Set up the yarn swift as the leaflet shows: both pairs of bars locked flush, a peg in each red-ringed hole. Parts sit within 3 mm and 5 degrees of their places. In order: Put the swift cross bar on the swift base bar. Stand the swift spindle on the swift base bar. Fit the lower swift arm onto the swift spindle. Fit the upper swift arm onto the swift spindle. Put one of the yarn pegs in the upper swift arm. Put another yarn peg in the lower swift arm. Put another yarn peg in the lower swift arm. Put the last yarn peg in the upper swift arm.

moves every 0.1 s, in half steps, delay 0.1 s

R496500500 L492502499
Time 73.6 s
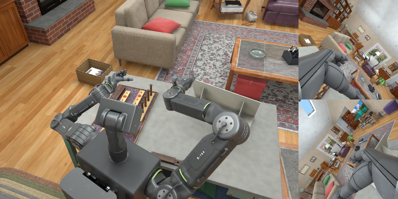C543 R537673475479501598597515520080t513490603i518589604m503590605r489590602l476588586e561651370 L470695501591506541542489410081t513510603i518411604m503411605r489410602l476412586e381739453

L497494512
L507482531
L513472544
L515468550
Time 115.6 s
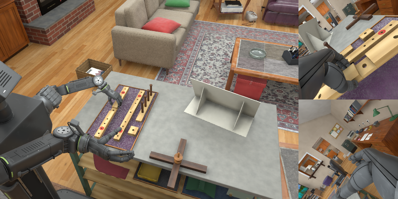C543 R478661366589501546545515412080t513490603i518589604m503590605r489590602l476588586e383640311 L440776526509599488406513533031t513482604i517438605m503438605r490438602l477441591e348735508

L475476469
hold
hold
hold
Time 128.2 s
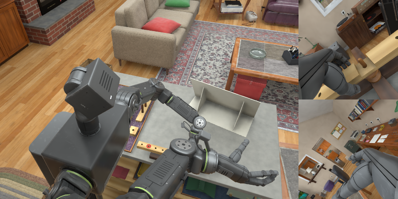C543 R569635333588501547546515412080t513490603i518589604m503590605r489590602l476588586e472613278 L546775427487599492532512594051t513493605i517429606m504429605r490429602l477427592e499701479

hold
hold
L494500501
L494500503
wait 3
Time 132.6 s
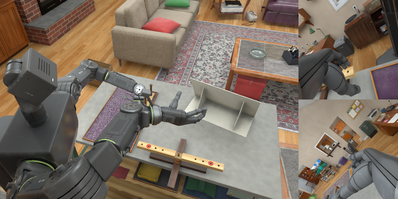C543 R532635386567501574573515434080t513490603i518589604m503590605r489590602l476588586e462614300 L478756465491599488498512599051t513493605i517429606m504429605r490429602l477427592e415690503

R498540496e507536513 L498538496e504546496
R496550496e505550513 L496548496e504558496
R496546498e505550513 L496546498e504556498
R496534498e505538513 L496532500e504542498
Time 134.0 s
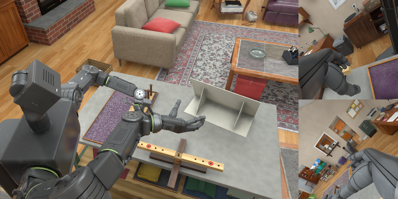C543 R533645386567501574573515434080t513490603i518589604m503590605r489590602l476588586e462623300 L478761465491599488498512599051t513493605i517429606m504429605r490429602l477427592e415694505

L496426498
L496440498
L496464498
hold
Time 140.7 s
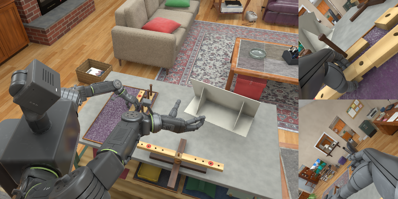C543 R532645385567501574573515434080t513490603i518589604m503590605r489590602l476588586e462623300 L469789531512599495406513532033t513482604i517438605m504437605r490437602l477437592e397721491

Lt502476493i500514497m500508499r500505499l500503500
hold
Lr500504499
Lm500507498
hold
L498492498492500503500
L498482500483502506500
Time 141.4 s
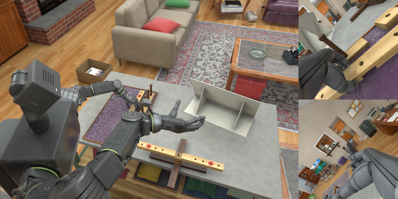C543 R533645385567501574573515434080t513490603i518589604m503590605r489590602l476588586e462623300 L469789531512599495406513533031t513482604i518439605m503438605r489438602l477442592e397721491

L498466500
L498456498492502503500
L496452496
L497458494
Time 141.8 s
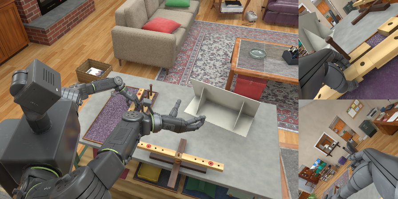C543 R533645386567501574573515434080t513490603i518589604m503590605r489590602l476588586e462623300 L470783532509599488406512533031t513482604i518439605m503439605r489438602l477442592e398718494

L497472494
hold
hold
hold
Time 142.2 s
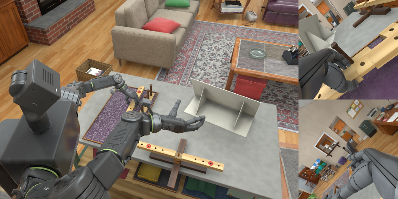C543 R532645385567501574573515434080t513490603i518589604m503590605r489590602l476588586e462623300 L470779532509599488406512533031t513482604i518439605m503439605r489438602l477442592e396717494

hold
L496476496e503486508
L496452496e492474513
L498418496498500500500e482460518
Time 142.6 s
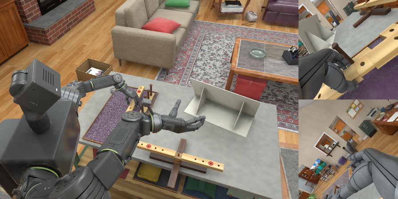C543 R533645386567501574573515434080t513490603i518589604m503590605r489590602l476588586e462623300 L470778532509599488406512533031t513482604i518439605m503439605r489438602l477442592e396716494

L503396490e480456518
L523388478496500496500e486460517
L544396463497500492500e498470514
L567422443493500487500e515484510
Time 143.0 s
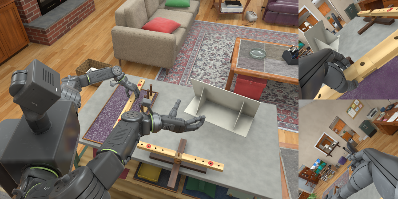C543 R532645385567501574573515434080t513490603i518589604m503590605r489590602l476588586e462624300 L473759529511599487406515532031t513482604i518439605m503439605r489438602l477442592e390708497

L585446427492500485500e527496507
L592466416492498483500e536504506
L594478412492498483500e540510504
L591482408494498483500e542508505
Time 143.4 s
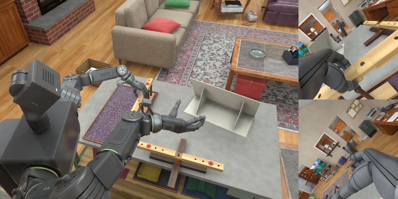C543 R533645385567501574573515434080t513490603i518589604m503590605r489590602l476588586e462623300 L487752518518597484408522531031t513482604i518439605m503439605r489438602l477442592e392708498

L589484403494500483500e546508505
L586488399494500485500e550504506
L582492397493500487500e556502506
L580496394495498487500
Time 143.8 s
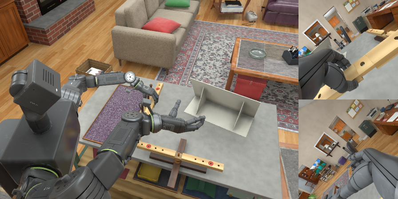C543 R533645385567501574573515434080t513490603i518589604m503590605r489590602l476588586e462623300 L505749500527594480410532530031t513482604i518439605m503439605r489438602l477442592e401708499

L577498392495498489500
L573500389497500490500
L569502387497500492500
L566506383
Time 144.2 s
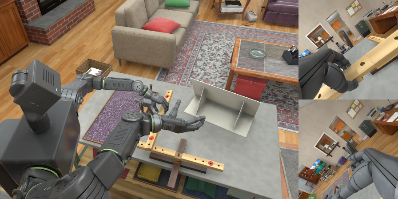C543 R533645385567501574573515434080t513490603i518589604m503590605r489590602l476588586e462623300 L517750484531593479412537529031t513482604i518439605m503439605r489438602l477442592e408708500

L564510380498500500500
L560512376502502504500
L558514376503502510500
L555516373508502517500
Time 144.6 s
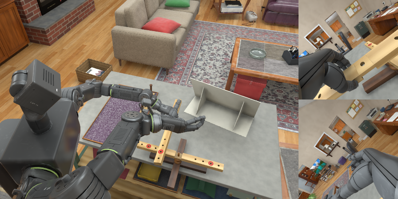C543 R533645385567501574573515434080t513490603i518589604m503590605r489590602l476588586e462623300 L529752464531593479411536529031t513482604i518439605m503439605r489438602l477442592e420715496

L552522375509502525500t501475492i499513496r501503500
L545530384513504530500
L535538399511504529500
L520542432510504521500
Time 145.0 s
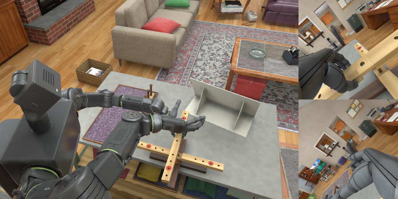C543 R533645385567501574573515434080t513490603i518589604m503590605r489590602l476588586e462623300 L538758442514598484407518533031t513482604i517439605m503439605r490438602l477442592e440724482

L508540463505502513500
L500526486
hold
hold
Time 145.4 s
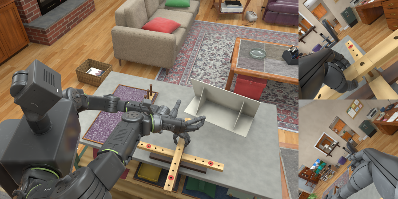C543 R533645386567501574573515434080t513490603i518589604m503590605r489590602l476588586e462623301 L540763438508599486407512534031t513482604i517439605m503439605r490438602l477442592e444726477

hold
hold
L498508496506500499500
L498516496512500497500
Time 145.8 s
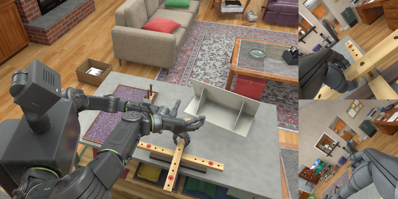C543 R533645385567501574573515434080t513490603i518589604m503590605r489590602l476588586e462623300 L540763438508599487407512534031t513482604i517439605m503439605r490438602l477442592e444726477

L498520496515500496500
L496516496515500496500
L496512496
L496510496
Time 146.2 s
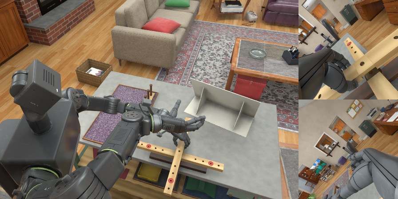C543 R533645385567501574573515434080t513490603i518589604m503590605r489590602l476588586e462623300 L540766438510599495407511535031t513482604i517439605m503439605r490438602l477442592e444727476

L496510496
L496510496
L496508498
L496504500
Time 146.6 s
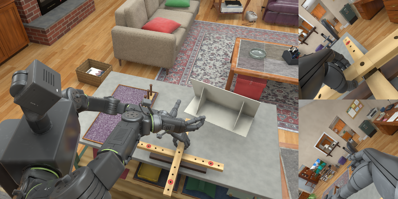C543 R533645385567501574573515434080t513490603i518589604m503590605r489590602l476588586e462623301 L540768438510599496407511535031t513482604i517439605m503439605r490438602l477442592e444728475

L498506500498502504500
L500510498493502505500
L500512496493504507500
L498512496495502508500
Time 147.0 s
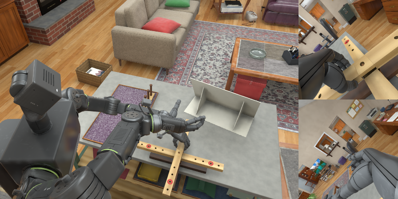C543 R533645385567501574573515434080t513490603i518589604m503590605r489590602l476588586e462623300 L540770438507599493407509536031t513482604i517439605m503439605r490438603l477442592e445728475

L498510496497502506500
L498508498
L496504498500496500500
L496502502500490500500
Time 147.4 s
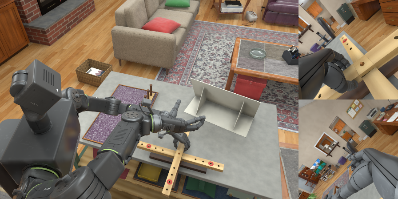C543 R533645385567501574573515434080t513490603i518589604m503590605r489590602l476588586e462623300 L540772438505600492407508536031t513482604i517439605m503439605r490438603l477442592e445728474

L496504500496492498500
L496508500494496497500
L494510497492498497500
L494510499494496497500
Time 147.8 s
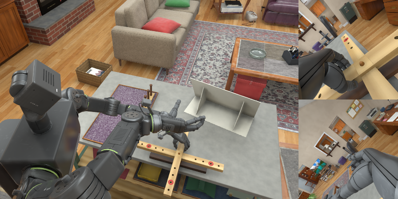C543 R533645385567501574573515434080t513490603i518589604m503590605r489590602l476588586e462623300 L540773438506599490406509533031t513482604i517439605m503439605r490438603l477442592e444729474

L494508499496496498500
L496506498
L496504498498502500500
L498504498500504500500
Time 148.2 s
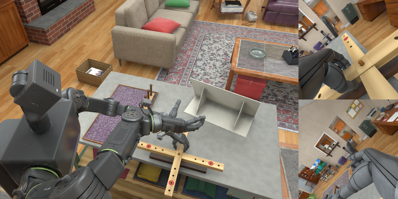C543 R533645385567501574573515434080t513490603i518589604m503590605r489590602l476588586e462623300 L540774438508599488406511531031t513482604i517439605m503439605r490438603l477442592e443730474

L498502498500504500500
hold
hold
Li499513497r500504499
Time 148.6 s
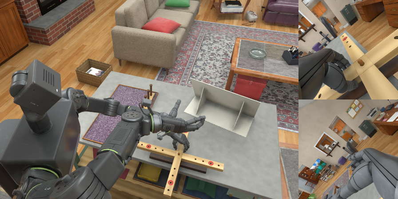C543 R533645385567501574573515434080t513490603i518589604m503590605r489590602l476588586e462623300 L540775438507599488406511533031t513482604i517439605m503439605r490438603l477442592e443729474

hold
Lt501481495i500510498m501505499r500503499
Lt500494499i500503500m500502500r500501500
Lt500501500i501500500m500499500r500499500l500499500
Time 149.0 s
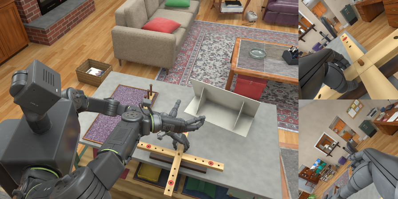C543 R533645385567501574573515434080t513490603i518589604m503590605r489590602l476588586e462623301 L540775438507599488406511533032t513483604i517438605m504438606r490438602l477442592e443729474

Lt500501500i500499500m500499500r500498500l500498500
L496502498t500501500i500498500m500498500r500498500l500497500
Lt500502500i500498500m500498500r500497500l500497500
Lt500506500i500495500m500495500r500495500l500493500
Lt500508500i500493500m500493500r500493500l501491500
Lt500506500i500495500
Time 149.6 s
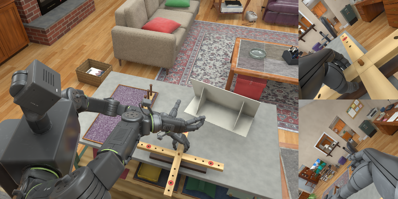C543 R533645385567501574573515434080t513490603i518589604m503590605r489590602l476588586e462623301 L540775438507599488406511533039t513487605i517435605m503435606r490434602l477437592e443729474

Ll500496500
Ll499497500
Ll499497500
hold
Lt500499500
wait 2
L498478498
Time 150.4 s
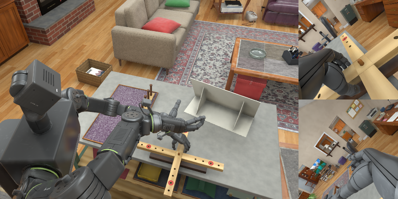C543 R533645385567501574573515434080t513490603i518589604m503590605r489590602l476588586e462623301 L540775438507599488406511533050t513492605i517430605m503429606r490429602l477427592e443729474

L498456500t500497500i500503500m500503500r500503500l500503500
L496430514500500496500t500495500i500505500m500505500r500505500l500505500
L494422536501500492500m500505500r500505500l500505500
L488436571504500486500t500496500i500505500m500506500r500505500l500505500
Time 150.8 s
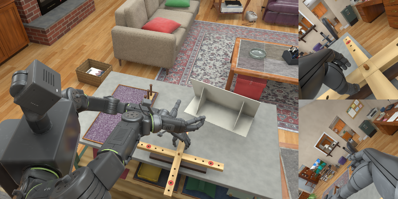C543 R533645385567501574573515434080t513490603i518589604m503590605r489590602l476588586e462623301 L540765441509599488406513533042t513488605i517434605m503434606r490433602l477432592e443726478

L483460599506500483500t500496500r500504500
L476478620508500483500m500501500
L470486627508500485500t501488498i500506499m500503499
L462490627507500489500t500498500i500502500m500501500
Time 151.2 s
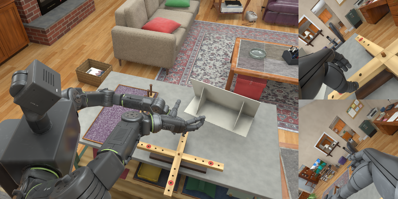C543 R532645386567501574573515434080t513490603i518589604m503590605r489590602l476588586e462623300 L537759460519598492408521534031t513482604i517439605m504438605r490437602l477435592e434720488

L456490626509500491500t500502500i500499500
L448490623509498493500m500499500
L442488620509498495500
L433488615508498499500
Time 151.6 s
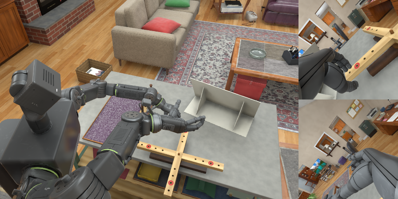C543 R533645385567501574573515434080t513490603i518589604m503590605r489590602l476588586e462623300 L529758482524597496409524534033t513484604i517438605m504438605r490437602l477435592e423711497

L427488613508500501500
L419490608508500501500
L412490603506500503500
L405490596506498505500e440458515
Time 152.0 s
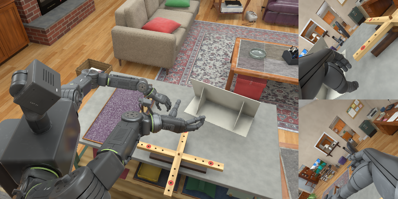C543 R533645386567501574573515434080t513490603i518589604m503590605r489590602l476588586e462623300 L516756501524597500409522535033t513484604i517438605m504438605r490437602l477435592e413699503

L399488591503500506500e437482505
L394488587499500510500e438504497
L388490580494500513500
L396500567490500515500
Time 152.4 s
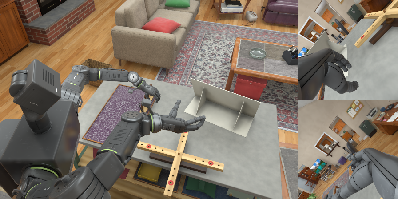C543 R533645385567501574573515434080t513490603i518589604m503590605r489590602l476588586e462623300 L502754515521598501408519535034t513484604i517438605m504438605r490437602l477435592e404697504

L408512552490500515500
L436526531491500511500
L462536514
L482530502
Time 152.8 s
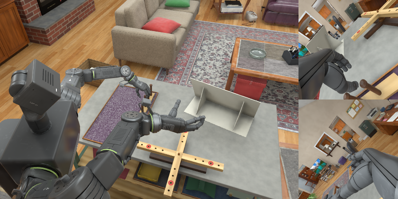C543 R532644385567501574573515434080t513490603i518589604m503590605r489590602l476588586e462624300 L487757525514599495407515534034t513484604i517438605m504438605r490437602l477435592e396702501

hold
L494504495
hold
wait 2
L494524495
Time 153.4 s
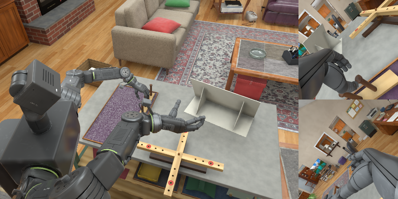C543 R532645385567501574573515434080t513490603i518589604m503590605r489590602l476588586e462624300 L487759525513599495407514534034t513484604i517438605m504438605r490437602l477435592e396702501

L492548495502498502500t500497500i500502500m500503500r500503500l500503500e520512498
L492570495t500495500i500505500m500505500r500505500l500505500e527524495
L494574495m500505500r500505500l500505500e529532491
L496564496t500498500i500501500m500501500e529536489
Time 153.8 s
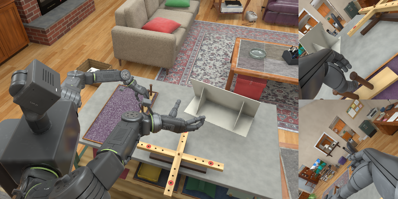C543 R533644385567501574573515434080t513490603i518589604m503590605r489590602l476588586e462623300 L486765525512599495407513534029t513481604i517440605m504440605r490440602l477438592e398704501

L497546494t500497500i500501500m500501500e525530491
L494524495t500501500e517518494
L494510495t500498500i500502500e512510497
Lt500499500e512506499
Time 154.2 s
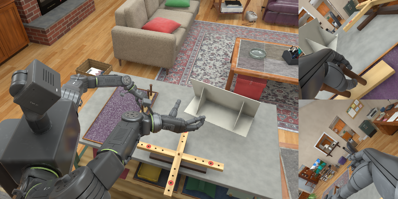C543 R533645386567501574573515434080t513490603i518589604m503590605r489590602l476588586e462623300 L486775525512599495407513534023t513479604i517442605m504443605r490443602l477441592e400709499

Lt500496500m500501500r500505500l500505500
Lt500499500i500502500m500502500r500503500l500502500
Lt499496500i500505500m500505500r500506500l500505500
Lt499496500r500506500l500505500
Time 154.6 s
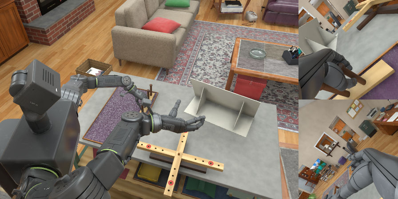C543 R533645385567501574573515434080t513490603i518589604m503590605r489590602l476588586e462623300 L486775525512599496407513534020t513476604i517444605m504444605r490446602l476444592e400709499

Li500505500m500505500r500506500l500505500
Lt500496500i500505500m500505500r500506500l501506500
Lt500501500i500501500m500505500r500506500l501506500
Lm500505500l500506500
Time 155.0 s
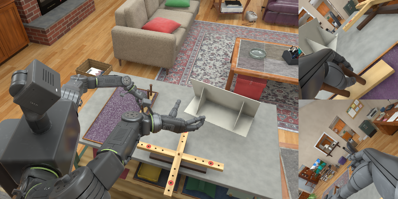C543 R533645385567501574573515434080t513490603i518589604m503590605r489590602l476588586e462623300 L486775525512599496407513534010t512473605i517449606m504451605r490454603l477451592e400709499

Lm500505500r500503499
Lt501497500i500502500m500500499r500501499
Lt501494499i500503499m500499499
hold
